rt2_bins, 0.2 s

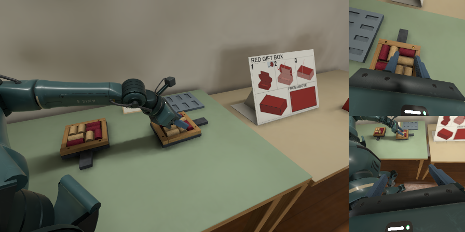R 249 -283 1215, 35 70 -62, 92 -37 10, 110. L 498 293 914, 66 -30 -69, -51 -86 -11, 41. Base. Head 34 34. Camera 102 50 1249, 68 47 -56, 57 -82 0

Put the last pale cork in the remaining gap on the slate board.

0 128 128 128 128 128 128 0 128 128 134 126 132 152 252 128 128 128 128 128
